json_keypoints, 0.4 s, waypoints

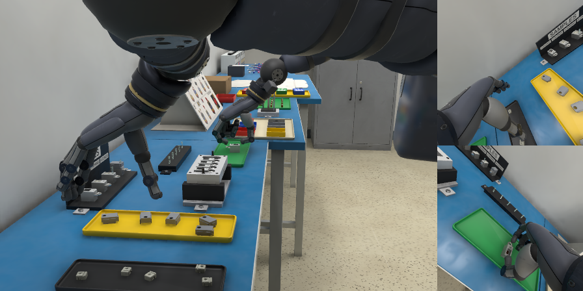R 565 -319 22, 0 0 -100, 89 45 0, 19, tips 17 23 106, 17 70 108, 6 44 74, -10 40 66, -21 39 59. L 477 273 109, 0 0 -100, -95 -33 0, 96, tips 15 12 123, 21 -106 124, 4 -106 125, -13 -107 122, -28 -104 102. Base. Camera 73 739 331, 44 -86 -26, -89 -45 -1
{"right": {"points": [564.4, -318.6, 142.5, 547.6, -327.6, 22.4, 582.1, -310.2, 22.5], "thumb": [16.8, 23.3, 106.2], "index": [17.2, 70.2, 107.6], "middle": [6.3, 43.7, 74.1], "ring": [-9.7, 40.1, 65.7], "little": [-21.5, 39.4, 59.2]}, "left": {"points": [476.4, 273.2, 229.2, 422.0, 254.4, 109.1, 531.6, 292.3, 109.4], "thumb": [15.1, 12.0, 123.1], "index": [21.1, -105.7, 124.2], "middle": [4.0, -106.2, 125.3], "ring": [-12.5, -106.9, 121.6], "little": [-28.1, -104.4, 102.2]}, "base": [0.0, 0.0, 0.000]}

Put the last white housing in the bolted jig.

{"right": {"points": [563.9, -319.2, 138.6, 550.3, -326.6, 18.6, 578.3, -312.5, 18.7], "thumb": [17.4, 27.6, 106.2], "index": [17.7, 62.2, 107.6], "middle": [6.3, 43.7, 74.2], "ring": [-9.8, 40.3, 65.5], "little": [-21.0, 39.6, 58.4]}}
